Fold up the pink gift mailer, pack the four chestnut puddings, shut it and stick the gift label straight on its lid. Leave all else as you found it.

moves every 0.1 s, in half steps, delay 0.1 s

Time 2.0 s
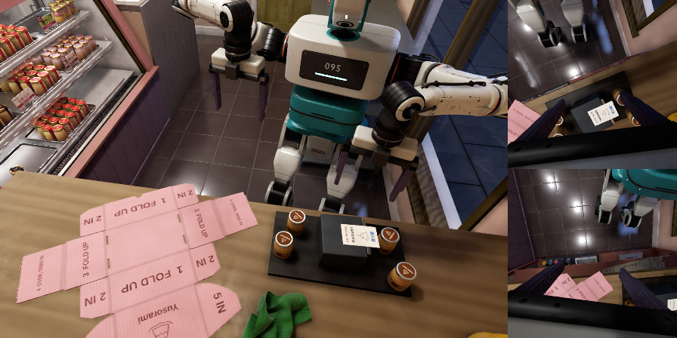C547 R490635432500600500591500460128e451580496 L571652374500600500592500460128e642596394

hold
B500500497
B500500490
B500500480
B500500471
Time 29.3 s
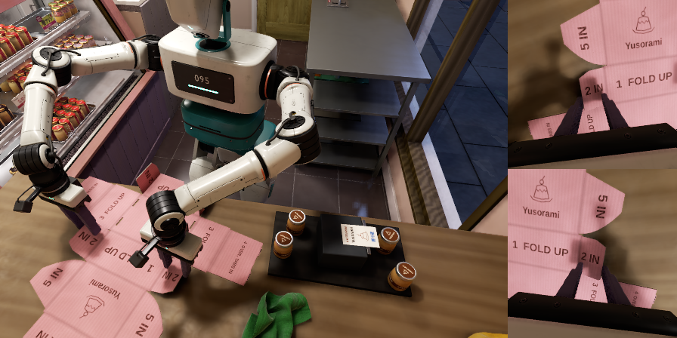C547 R385687366509600496409510540045e364604441 L451687337491600504409490540044e522606369

R552466478489500472500 L448466522513500529500
R564474473482500460500 L435474529518502540500
R553484476482500455500 L447484524519502543500e541526495
R545486482481500459500 L455486520519500541500
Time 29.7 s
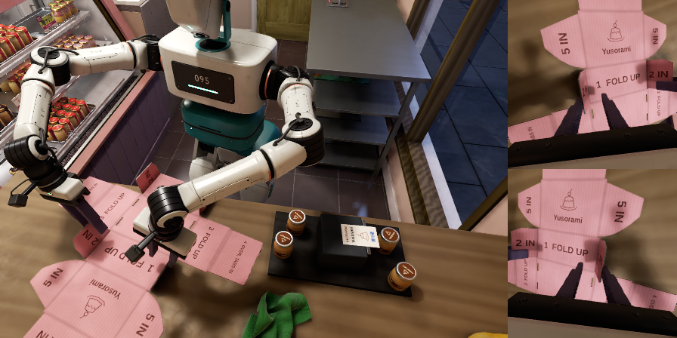C547 R395681362529595487413532538045e362605443 L441680342471595513413468538044e525607369

R540494482485500466500 L460494518515500534500
R541512481 L460512516
R541526481500500500500 L458526517500500500500
R538538484504500509500 L462538516496500493500
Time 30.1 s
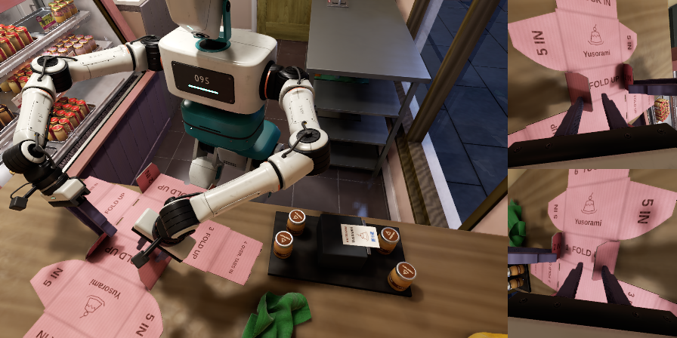C547 R404681358546586480421550535045e358613445 L432681346454586520421450535044e529613368

R531544488504500509500 L471544513496498493500
R516532494 L485532508497500495500
R502510499501500502500 L497510503499500498500
R484480506505500512500e509470496 L514480494495500488500
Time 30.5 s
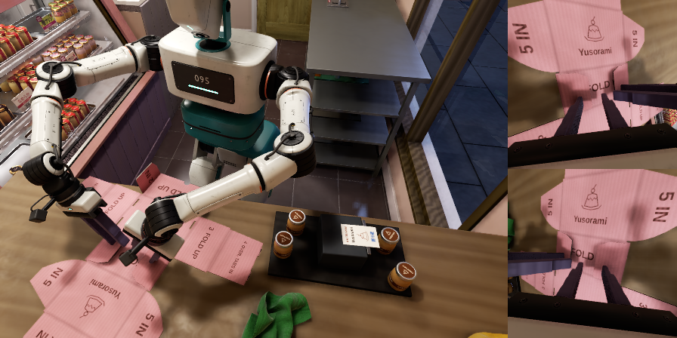C547 R409688356541589482418545536044e363614440 L427688348458589518418455536043e521615368

R465458513510500522500e516448494 L534458485490500478500
R452456522513500529500 L548456478487500471500
R445470524512500531500 L555470476488500469500
R450466521511500526500 L550466477489500472500
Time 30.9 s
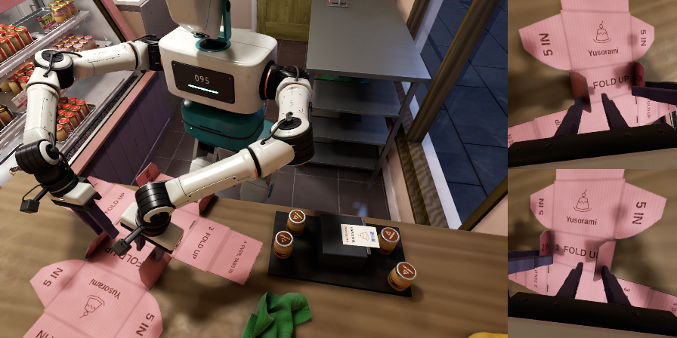C547 R401680359525596489412528539044e366606439 L435680345474596511412472539043e519607369

R458454523510500522540 L544454484490500478540
R468464547507500512540 L557464506493500488540
R474484569503500505540 L569484528497500495540
R482496563501500502540 L558496531501500498540
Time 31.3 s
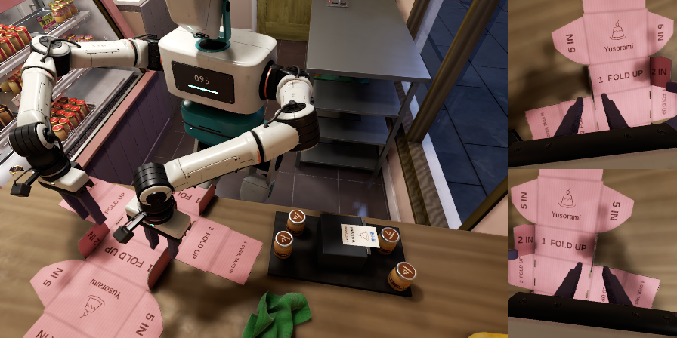C547 R392673368513599495409514540059e366598441 L447673344487599505409486540043e521599371

R493500546501500502540 L538500526501500496540
R493504538503500503528 L532504520499500496540
R486508540503500503500 L539508517499500496540e529488506
R467518551503500505500 L559518511499500496540
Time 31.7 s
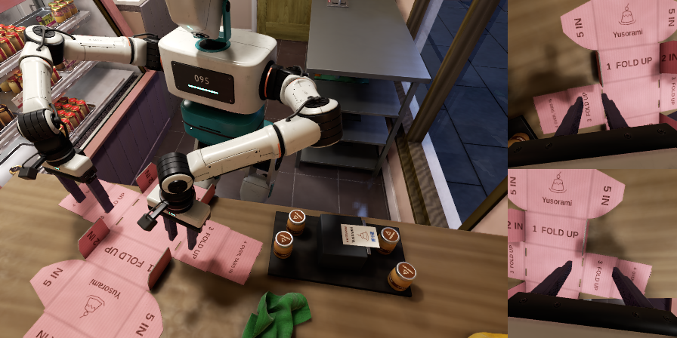C547 R390673378510599495409511540106e359595451 L456673349489599504409488540047e532597372

R447530562e464502552 L582530503499500496540
R435538567503500503500 L595538496499500496532
R429538565503498505500 L596538492499500496500
R427540564503500505500 L596540490500500494500
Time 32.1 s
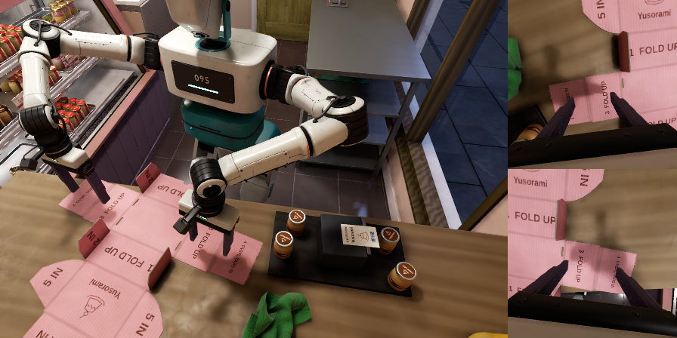C547 R378680391507600497409508540112e352595462 L474680349492600503409492540083e546597374

R433536560 L590536490500500494500
R460522536501500502500 L555522495
R487508511 L519508499
hold
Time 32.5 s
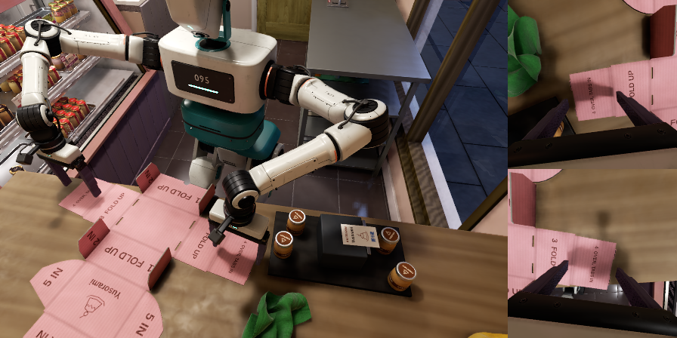C547 R367686402505600497409506540112e345600474 L489686348494600502409494540112e559602377

R500500500502500501500
hold
hold
hold
R500512500 L498512499498500499500
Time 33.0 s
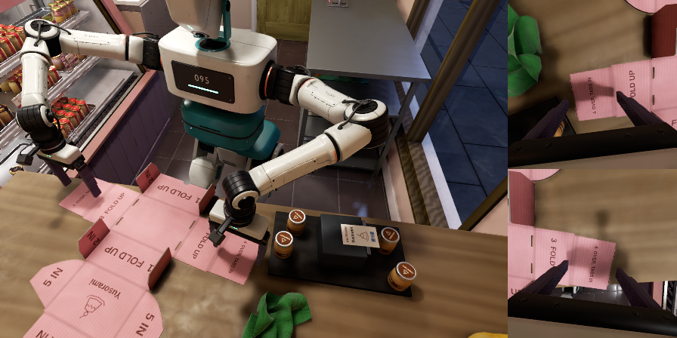C547 R367686402505600498409505540112e346600473 L489686348495600503409494540112e559602377

R500526500499500502500 L498526501
R500532500501500502500 L497532503499500498500
R502530501e499520489 L498528501
R503518497e497520495 L495518503
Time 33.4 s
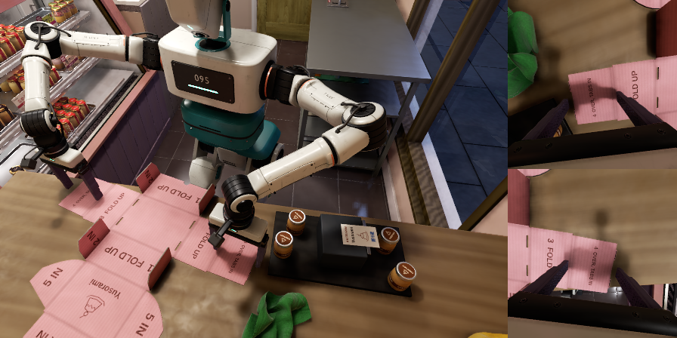C547 R367691402504600499408504540112e346601472 L489691348496600502408496540112e557603376

R507506496 L493506504
R510500495 L488502505
R509500496 L488500505500500500500
R507498498503500505500 L491496504499500498500e484486498
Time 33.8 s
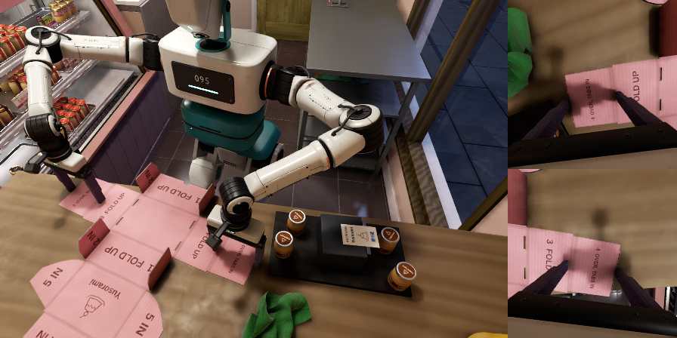C547 R368693401503600499409504540112e345604471 L488693349497600501408497540112e556604376

R502492499504500509500 L496492501498500493500e482484497
R502482499 L496482501497500495500
R505474497 L495474503
R509468496 L493468504
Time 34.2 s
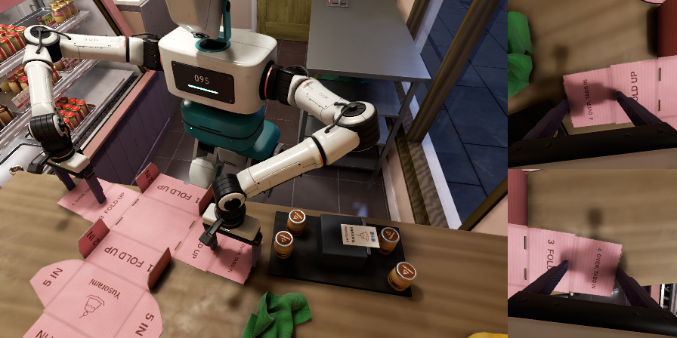C547 R368691401499600501408499540113e347602469 L487691349501600500408501540112e553601375

R512466495 L488466505
R514466494 L486466506
R517466492 L483466508
R519468491 L481468509
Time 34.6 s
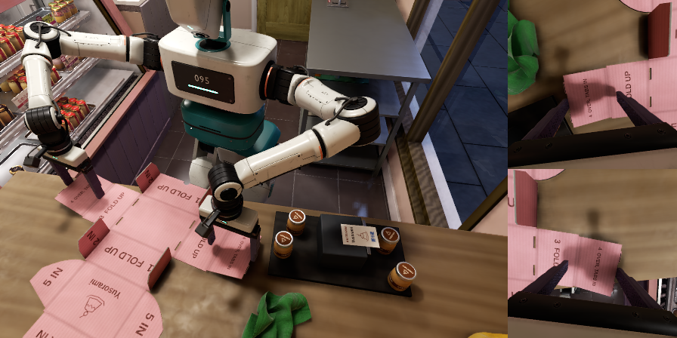C547 R370684400498600501409498540113e347599469 L485684350501600499408502540112e553598376

R517476492 L483476508
R495510503 L505510497
R472546511499498496500 L529548487
R474562511498498493500 L529568485499500496500
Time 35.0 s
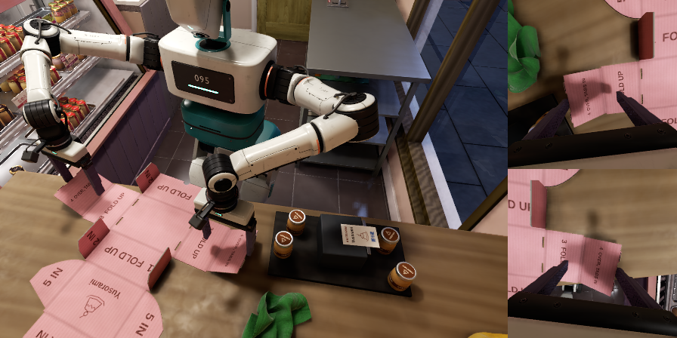C547 R371681400498600501409498540113e348598469 L484681350501600499408502540112e552597376

R486556506497500495500 L519566493496500491500e482516489
R499536502 L507540498496500493500
R509510496499500498500
R512484493497500495500 L504514499
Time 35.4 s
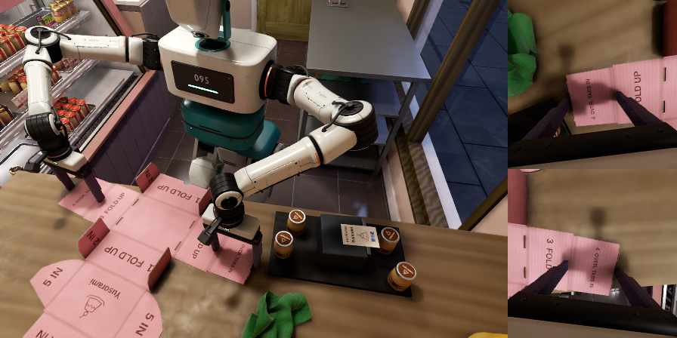C547 R368692401502600499408502540112e346604470 L488692349505600497409505540112e552601375

R510462493498500493500
R515452492496500493500
R520452489496500491500
R525454486495500488500e502484509
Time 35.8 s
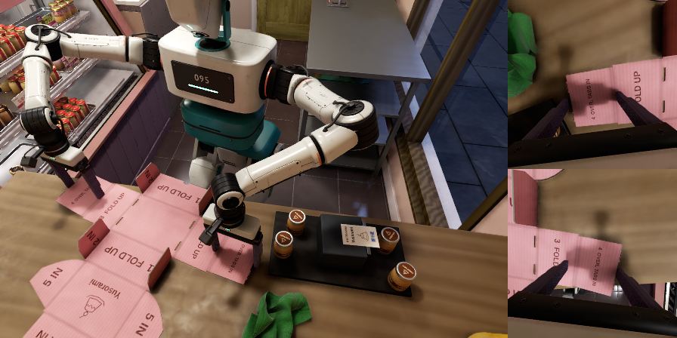C547 R369686401505600498409506540113e345602472 L488692348504600498408504540112e552601375

R531456486494500486500
R545452480490498478500
R560450473488498469500
R567456471485498465500
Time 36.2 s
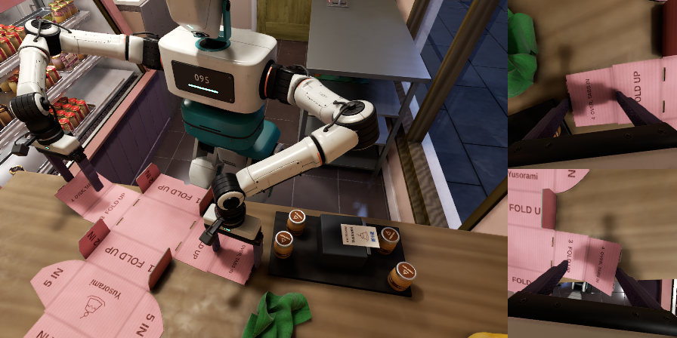C547 R374675398514599494410515540114e345599474 L489692348504600497408505540111e552601375

R569470470485500465500
R573494469491500474500
R576516468496498484500
R576538468497498489500
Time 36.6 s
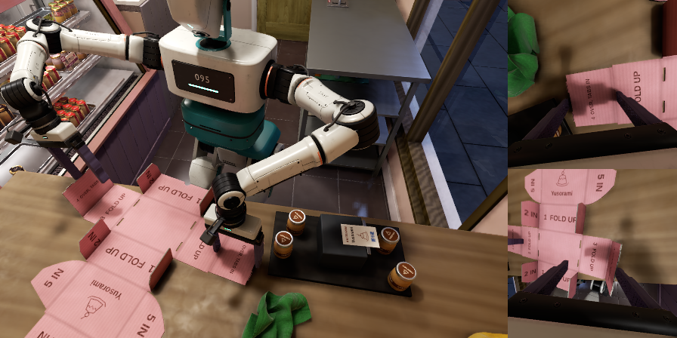C547 R387664393529595486413533538112e346599474 L489692348504600497408505540111e552601375

R567558469e510512463
R555574476
R543582481
R541558481
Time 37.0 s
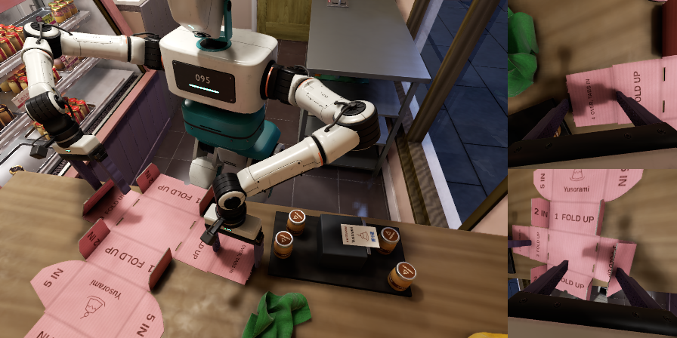C547 R401672387532594487414534538112e350599464 L488692348504600498408504540111e552601375

R533558487
R517550490
R508536494 L501512502
R503520497 L494508505503500503500
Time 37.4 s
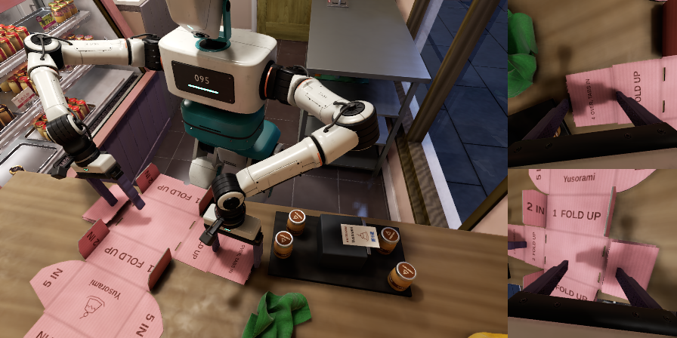C547 R408684384534593485415537537113e351604458 L488692348504600498408504540112e552601375

R501508498 L488502507507500512500
L485484508506500514500
L486460504504500509500
L481452507504502507500
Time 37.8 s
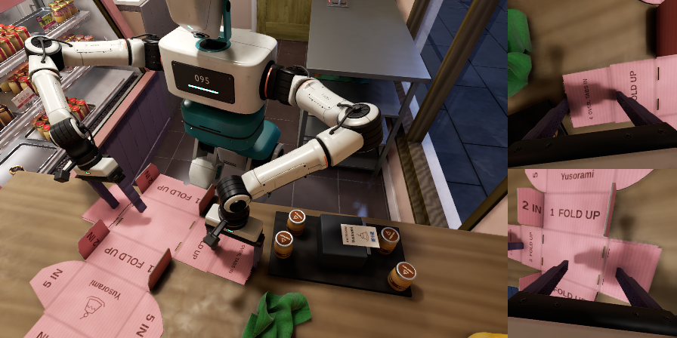C547 R408686383533593485414536537113e351605458 L487690349496600502408496540112e556602376

L479452508504502509500
L476454510505500512500
L469454512506500514500
L455450518510500522500
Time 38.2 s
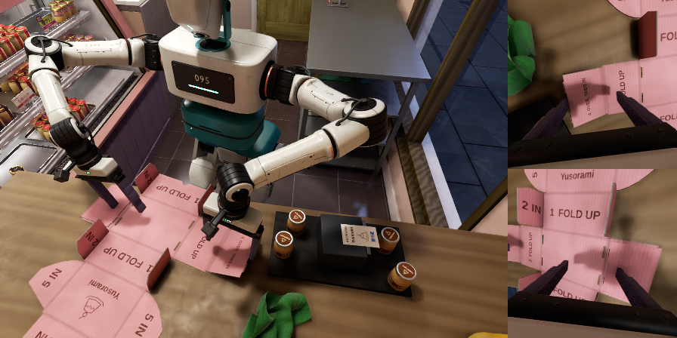C547 R407686384532594485414535537113e351605458 L484681350491600503409491540113e558600377

L443448525513500529500e514496508
L438456526513500533500
L441462525514500531500
L438478526510500522500
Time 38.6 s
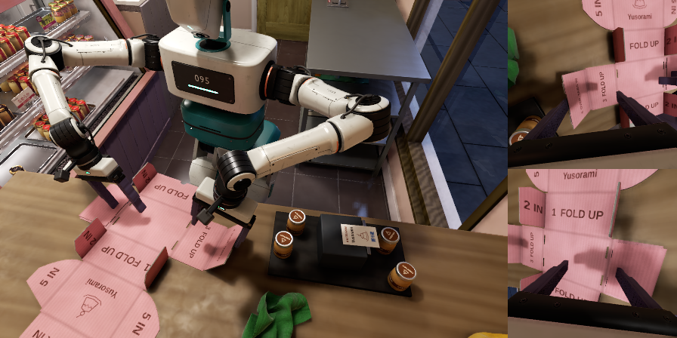C547 R408686384532594485414535537113e351605457 L474670355474596511412472538112e559599378

L434496527
L432512528
L438522526
L464518517
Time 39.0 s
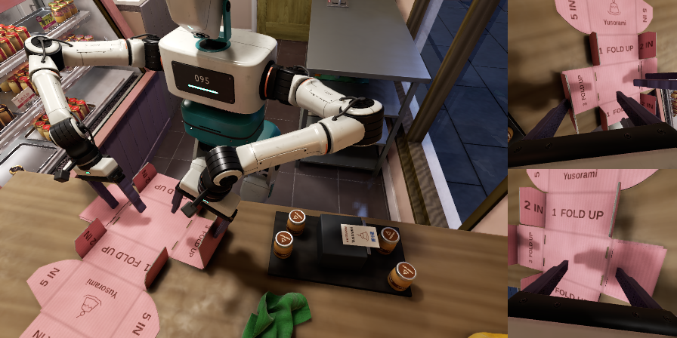C547 R408686384533593485414536537113e351605457 L460669361466593515415463537112e553600376

L488506505
hold
hold
hold
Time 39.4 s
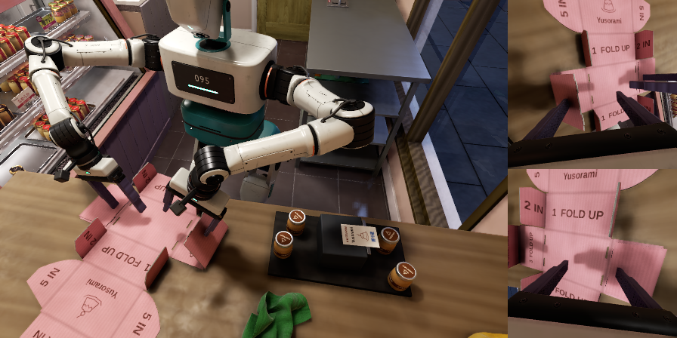C547 R408686383533593485414536537113e351605457 L456671363466593515415463537112e550600374

hold
hold
L499502498
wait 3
L479522508
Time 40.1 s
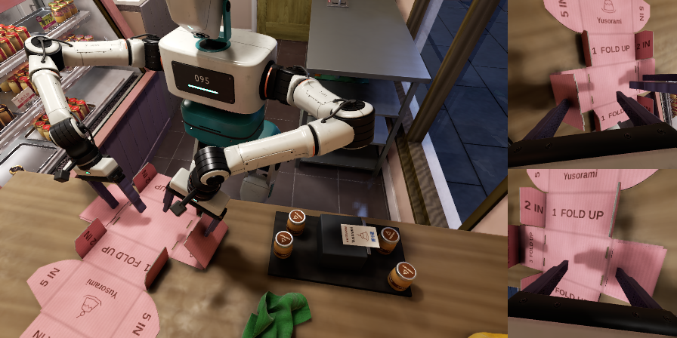C547 R408686383533593485414536537112e351605458 L456671363466593515415463537112e550600374

L460544518e466506488
L460560518e460510486
L469560512
L481544507
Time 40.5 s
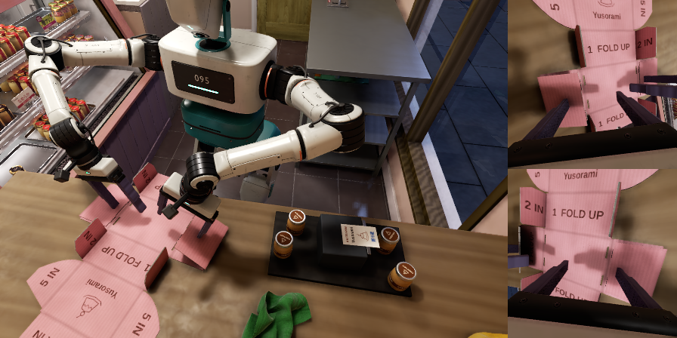C547 R408686383533593485414536537112e351605457 L449679365466593515415463537112e544601372

R499500502 L495518503
R488464507502500501500 L517472492499500498500
R469426514503500505500 L536432483496500493500
R443418523504500509500 L559428475493500488500
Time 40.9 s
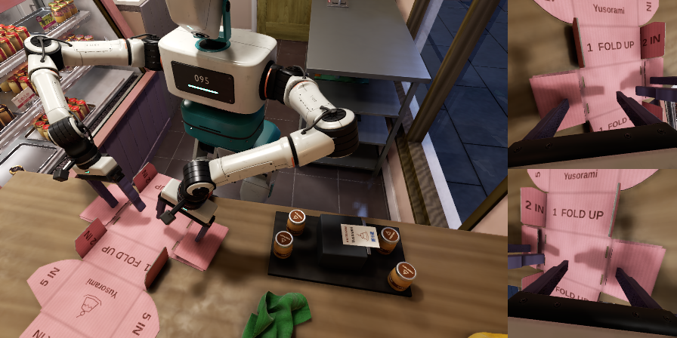C547 R407683384533594486414535537112e351603459 L449682365467593515415464537112e542602372

R424440534506500514500e492466541 L578448468494500484500
R409468541508500517500e490476543 L588472461494500484500
R409482541508498517460e488488540 L588486461494500484516
R451466532508492515460 L547468480494500484500
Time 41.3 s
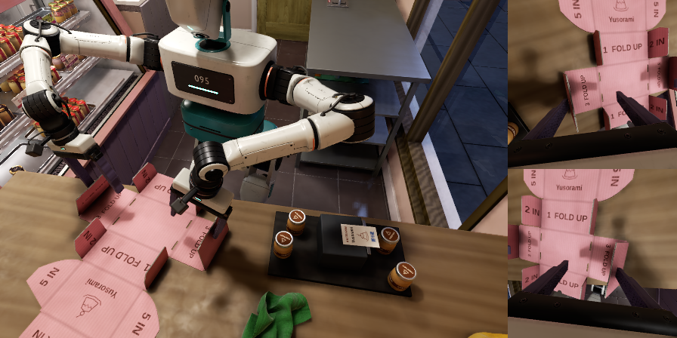C547 R391670391523597489411526539112e349597468 L464670359476597510411474539112e551596376

R504446524506484516460 L496448499494500486500
R541462531503464520500 L454464514491500481500e422452496
R561492542504444522460 L433498522490500476500e390458491
R567512548505434520460 L423520522493500479500e384478492
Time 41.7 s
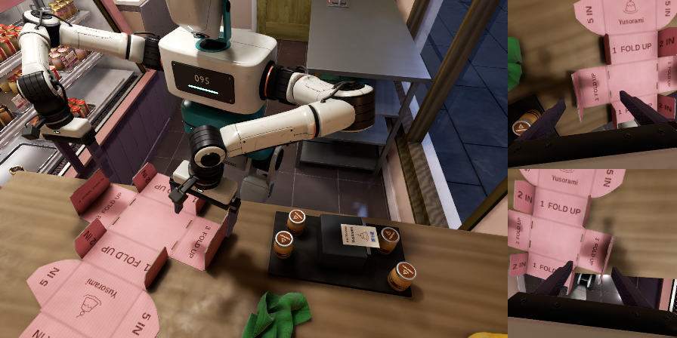C547 R389662398511599495404512525080e350591469 L466662357488599505409487540128e545590377

R572518548501434519500 L424528520498500485500
R580522548496434515500 L426534518503500490500
R582526547493432510500 L425538516506500495500
R584528547491432508500e522488473 L423540515507502498500
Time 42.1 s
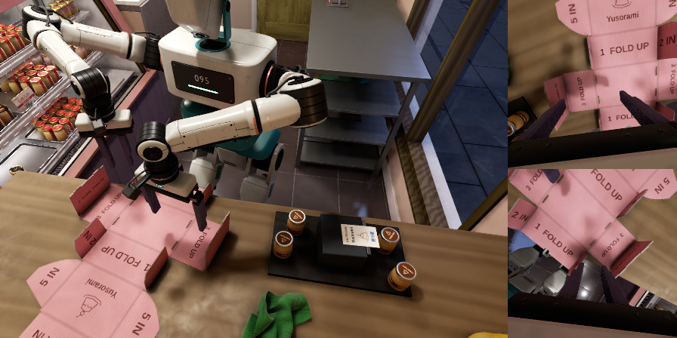C547 R405665408498600497403497476040e355587464 L450668362502600503408500540128e521588375

R583532543491434508500e529486463 L423540513506502500500
R577544535488434511500e540490449 L431546509509500498500
R569558522485436515500 L440556499511500497500
R559574506484440520500 L458568488516500494500
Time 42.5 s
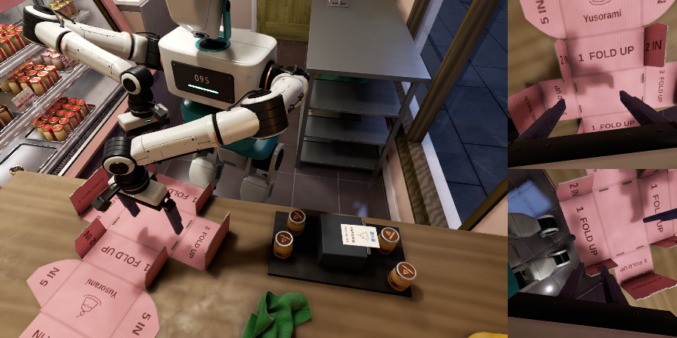C547 R423673418492599487428486432040e362584455 L433677365504599509408500540128e502597376

R549578497482446520500 L474570480517500492500
R530550498488466511500 L488552484512500495500
R509516498 L495530494
L501520498
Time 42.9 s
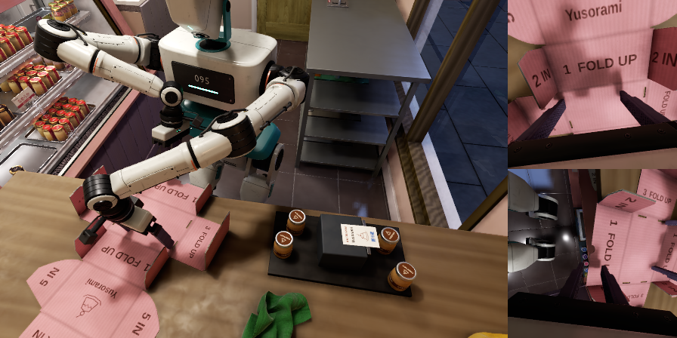C547 R433687418487595472462469413040e376587439 L427691362509597521409500541128e487612379

R500498500501500498500 L501522498
hold
R499502498
R499502498500500500500
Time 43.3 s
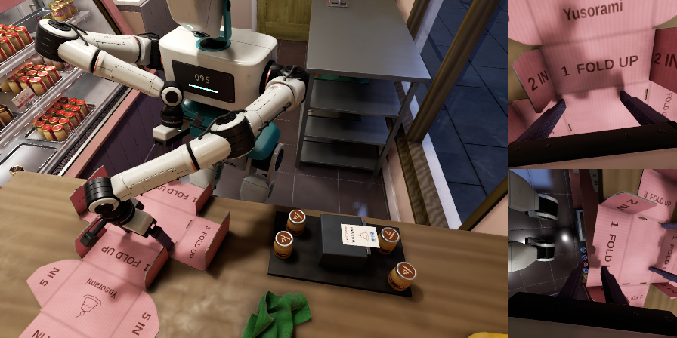C547 R433687419488595472462469413040e375587439 L427692362509597521409500541128e487613379

hold
R497500497
R488500499
R482502499
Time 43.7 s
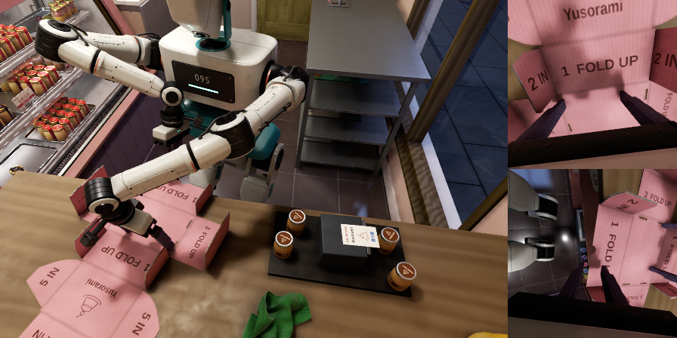C547 R433687419488595471462469413040e375587439 L427692362509597521409500541128e487613379

R485512496500498500500
R492524491
R495528490
R495526488
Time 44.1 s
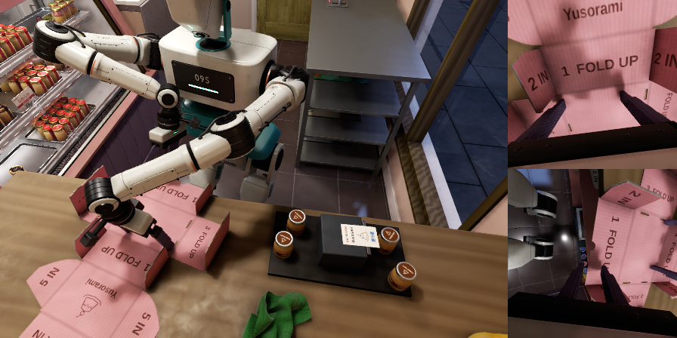C547 R430690418488595471463469413040e373589440 L427692362509597521409500541128e487613379

R492518483e501506496
R492506479
R494490484
R498480493
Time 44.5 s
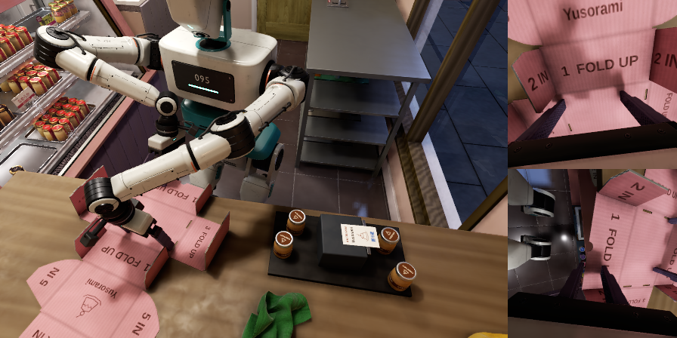C547 R429693415488595471463469412040e373591439 L427692362509597521409500541128e487613379

R498468493
R497460489
R494458484
R492458477498500499500 L502522501
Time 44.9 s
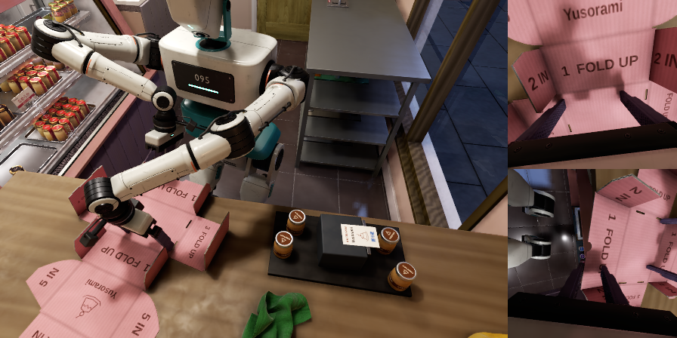C547 R428687414488595472463469412041e371587442 L427692362509598520409500540127e487613379

R487458467489498495500
R484456456478494490500 L503522503
R479456448474494490500e459494555
R479460448477494493500e468496547
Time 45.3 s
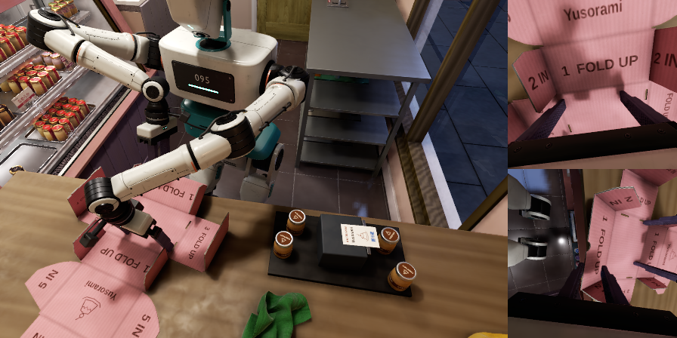C547 R426678409492594466463465414041e365585450 L426692361508598519408500540127e488613379

R478468448485496496500e476502535
R478472448490498497500
R476480447
R478488448
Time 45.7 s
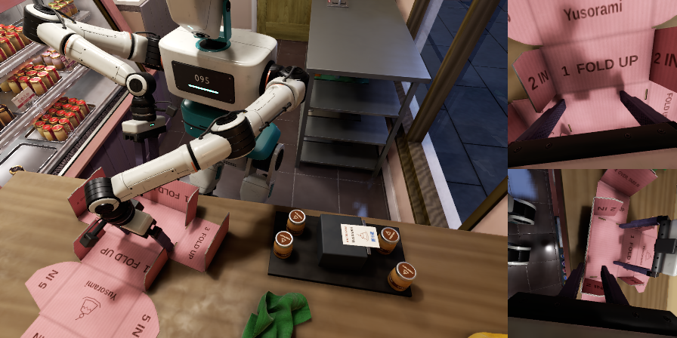C547 R422671399497589455464457417041e359585458 L426692361508598519408500540127e488613379

R485496466
hold
hold
R500502500
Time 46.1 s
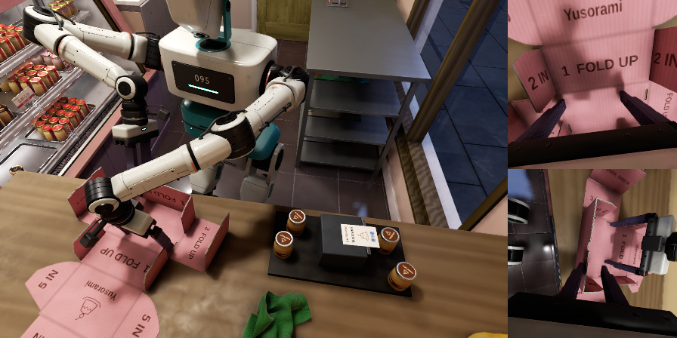C547 R419669393498589455464457417041e359586458 L426692361508598519408500540127e488613379

R508504517504500499500
R516504538509500496500
R520502545512500493500e500492508
R518498545514500494500e499490510
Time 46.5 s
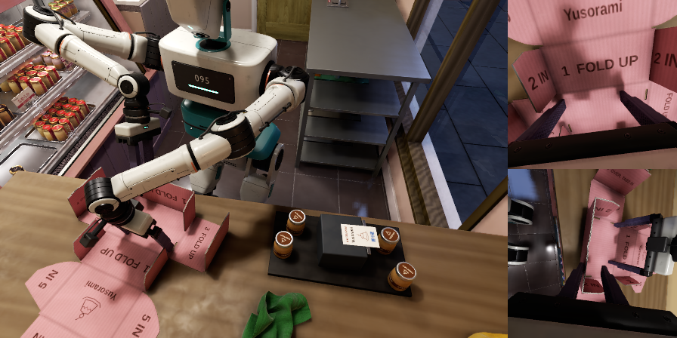C547 R421670397498591458464460416040e359585458 L426692361508598520408500540127e488613379

R515482535519500493500e499492510
R506468523524504490497e496494513 L503512505500500500460
R477470502527532485500e492498514 L501474504491500504460
R448480485530560482500e491506510 L499428502481500507460
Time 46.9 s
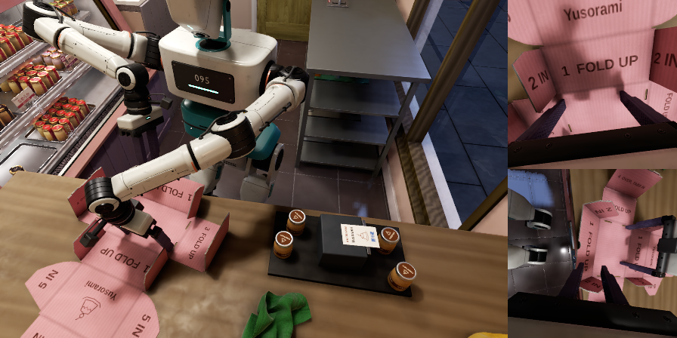C547 R424666405504595470461474412040e358584461 L426692361508598519408500540128e488613379

R435484479532574482500e493508504 L501396488474500511500
R436486475530576484500e499506496 L510404474476500512460
R443490465524578490500 L529444444486500506460
R451498455519580499500 L545484417496498501460
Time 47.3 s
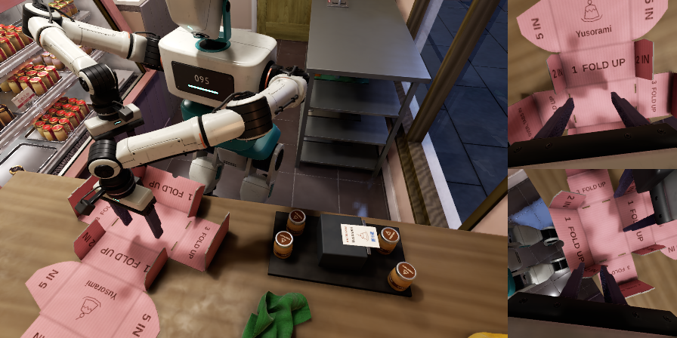C547 R412662401508599490420500440037e357585462 L427674359501600502408500540088e498596378

R460504445513582506500 L555506403500498500460
R465510440510578509500 L553510409502500501460
R465516432506564508500 L532508445500502500472
R462524421502550507500 L509504482
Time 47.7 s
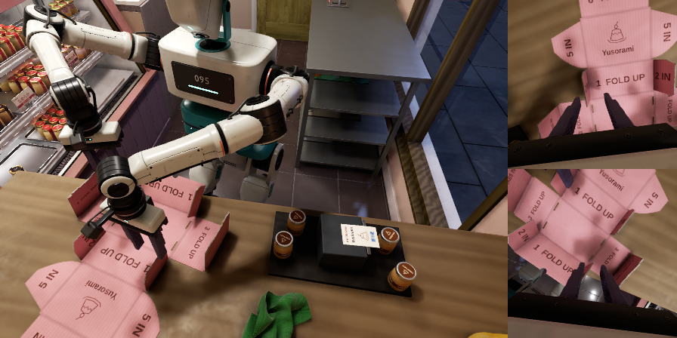C547 R402662389503600499400503498037e362584454 L438673340500600500408499539047e504599375

R462532414499538504500e539520443
R461536410499528502500
R462536408498524501500
R464536415498522501500
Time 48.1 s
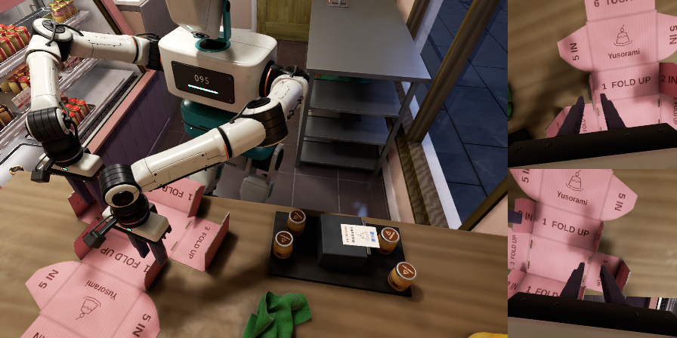C547 R394668371501600501404500529037e371589441 L439673338500600500408500540038e504599374

R478522448498512501500
R493508481
R499500498498500501500
hold
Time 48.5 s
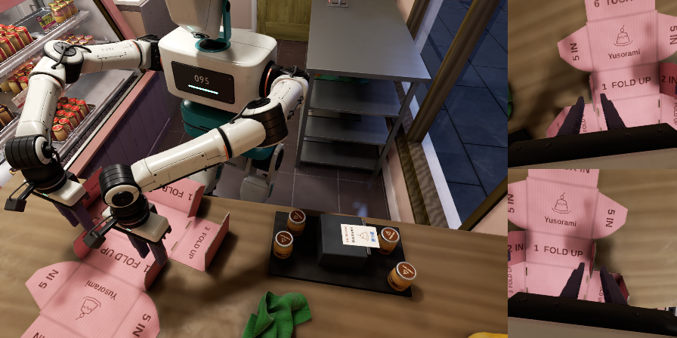C547 R389673359500600501408500539037e378597433 L439673337500600500408500540038e504599374

R499504498498500501487 L501502498
R499520496 L498508493499498502500
R502536494500498500500 L494514486498498501500
R504546493 L493518481496500501500
